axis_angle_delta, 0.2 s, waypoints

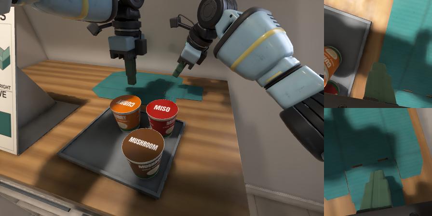R 721 -24 948, 27 40 -87, 95 -26 18, 0. L 629 113 964, -9 3 -100, 97 -22 -10, 0. Base. Head 3 38. Camera 247 4 1160, 79 4 -62, 5 -100 0

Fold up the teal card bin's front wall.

right position: 0.0 0.0 0.0; gripper: 0.0
left position: 0.0 0.0 -0.1; rotation: -0.03 1.00 -0.08 0.1
base: 0.0 0.0 0.0
head: -0.2 0.0
